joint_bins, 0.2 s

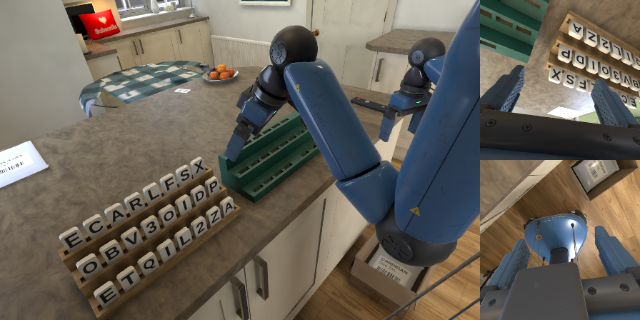R joints -15 5 111 0 -113 15, 444 -120 116, 4 1 -100, 0 -100 -1, 94. L joints 18 -4 140 -12 -109 19, 408 366 238, 37 32 -87, -68 74 -2, 94. Torso joints 838. Base. Camera -85 509 549, 79 -21 -57, -31 -95 -8

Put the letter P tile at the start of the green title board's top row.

128 128 129 128 128 128 255 127 132 123 124 123 146 146 128 128 128 128
